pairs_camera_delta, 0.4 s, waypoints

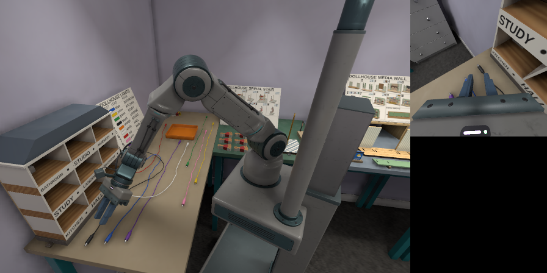R -347 272 639, -45 89 -13, -78 -32 53, 25. Base. Camera 1426, 2 -87 -49

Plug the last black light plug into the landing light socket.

position x=-28 y=+17 z=-2 rotation rx=+0.2 ry=-8.5 rz=-5.0 | base forward=+0 left=+0 turn_left=+0.0
